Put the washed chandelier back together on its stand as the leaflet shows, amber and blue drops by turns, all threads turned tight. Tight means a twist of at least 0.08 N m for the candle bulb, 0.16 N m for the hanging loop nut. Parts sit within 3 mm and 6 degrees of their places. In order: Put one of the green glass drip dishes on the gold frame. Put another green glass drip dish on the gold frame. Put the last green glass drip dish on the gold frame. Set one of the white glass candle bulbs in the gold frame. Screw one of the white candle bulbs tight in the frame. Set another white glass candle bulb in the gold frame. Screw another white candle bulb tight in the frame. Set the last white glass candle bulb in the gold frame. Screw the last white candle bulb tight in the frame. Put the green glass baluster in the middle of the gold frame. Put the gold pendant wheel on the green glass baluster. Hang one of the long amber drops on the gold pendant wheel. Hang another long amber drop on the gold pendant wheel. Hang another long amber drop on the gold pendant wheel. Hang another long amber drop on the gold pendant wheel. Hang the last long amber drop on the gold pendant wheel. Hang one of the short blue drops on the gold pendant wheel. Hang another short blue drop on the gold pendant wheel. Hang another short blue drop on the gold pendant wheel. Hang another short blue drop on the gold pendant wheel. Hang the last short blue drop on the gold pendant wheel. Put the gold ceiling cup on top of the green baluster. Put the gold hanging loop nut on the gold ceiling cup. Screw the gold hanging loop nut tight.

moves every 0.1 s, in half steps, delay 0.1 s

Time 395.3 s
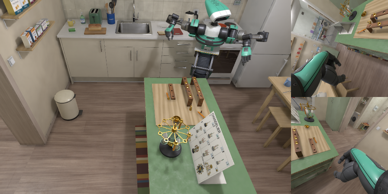C542 R576721724518597481426500433016t515525625i515568625m506544574r490540566l479538559e587711828 L729721617528595484543502590019t515477625i516430626m507457574r490460566l478461559e795693695

B491542490
B491540491
B492537491
B493535492
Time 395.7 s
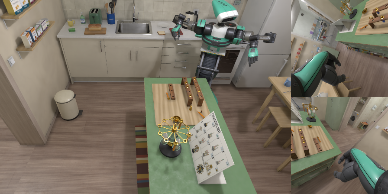C542 R592721726517597480424500435016t515525625i515568625m506544574r490540566l479538559e605711830 L742721614528595483545502589019t515477625i516430626m507457574r490460566l478461559e810693690

B493532492
B493529493
B494526494
B495524495
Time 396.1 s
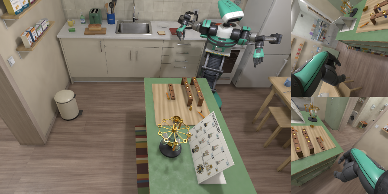C542 R603721726517597480423500436016t515525625i515568625m506544574r490540566l479538559e616711830 L750721612527595483547502588019t515477625i516430626m507457574r490460566l478461559e818693687

B496521495
B496518495
B497515496
B497512497
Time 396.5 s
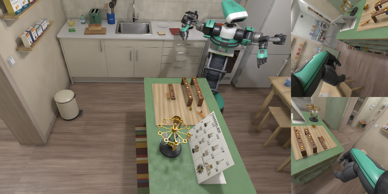C542 R612721727516597480422500438016t515525625i515568625m506544574r490540566l479538559e627711830 L757721610527595483549502587019t515477625i516430626m507457574r490460566l478461559e827693684

B498509498
B499506499
B500503500
hold
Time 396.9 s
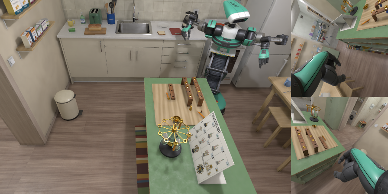C542 R615721727516597479422500438016t515525625i515568625m506544574r490540566l479538559e630711830 L760721610527595482549502587019t515477625i516430626m507457574r490460566l478461559e830693683

hold
hold
hold
hold
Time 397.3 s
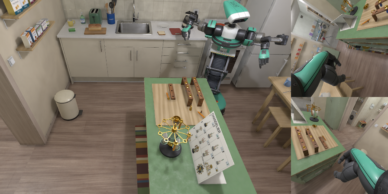C542 R615721727516596480422500438016t515525625i515568625m506544574r490540566l479538559e630711830 L760721610527595482549502587019t515477625i516430626m507457574r490460566l478461559e830693683

hold
hold
E497499
E479498
E449495
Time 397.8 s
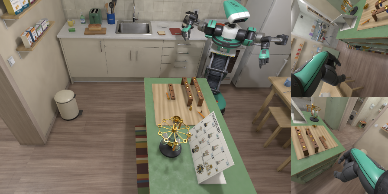C542 R615721727516597480422500438016t515525625i515568625m506544574r490540566l479538559e630711830 L760721609527595482549502587019t515477625i516430626m507457574r490460566l478461559e830693683

E413492
E382489
E363488
E359488
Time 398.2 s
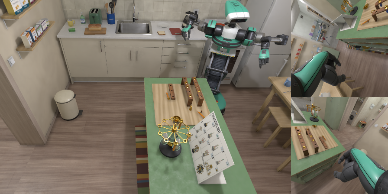C542 R615721727516597480422500438016t515525625i515568625m506544574r490540566l479538559e630711830 L760721610527595482549502587019t515477625i516430626m507457574r490460566l478461559e830693683

E370489
E395491
E432494
hold
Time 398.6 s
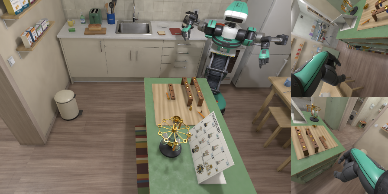C542 R615721727516597480422500438016t515525625i515568625m506544574r490540566l479538559e630711830 L760721610527595482549502587019t515477625i516430626m507457574r490460566l478461559e830693683

hold
hold
hold
hold
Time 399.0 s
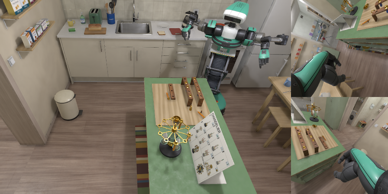C542 R615721727516597480422500438016t515525625i515568625m506544574r490540566l479538559e630711830 L760721610527595482549502587019t515477625i516430626m507457574r490460566l478461559e830693683

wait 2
B502503496
B506509487
B511517476
B517524465
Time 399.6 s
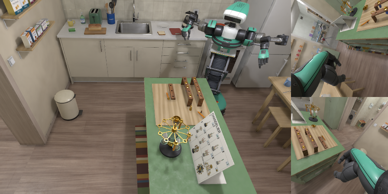C542 R615721729516596479420500441016t515525625i515568625m506544574r490540566l479538559e635711830 L756720607527594481552503585019t515477625i516430626m507457574r490460566l478461559e829693677

B523531454
B528537444
B532542435
B536546428
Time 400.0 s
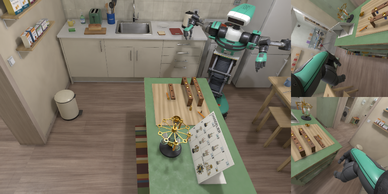C542 R620721731512596477412500453016t515525625i515568625m506544574r490540566l479538559e654711830 L741721589523595478564502577019t515477625i516430626m507457574r490460566l478461559e823693649

B539550423
B541553419
B543555415
B544555414
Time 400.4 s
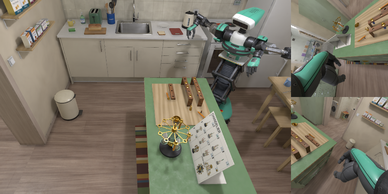C542 R627721735508596475404500471016t515525625i515568625m506544574r490540566l479538559e675711826 L718721572519595473578502563019t515477625i516430626m507457574r490460566l478461559e812693619

B543555415
B542553418
B540551421
B537548427
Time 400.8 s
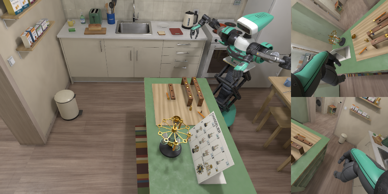C542 R636721736501597474400500498016t515525625i515568625m506544574r490540566l479538559e710711810 L681721556511595470591502540019t515477625i516430626m507457574r490460566l478461559e781693573

B533544434
B529538442
B524532451
B518526462
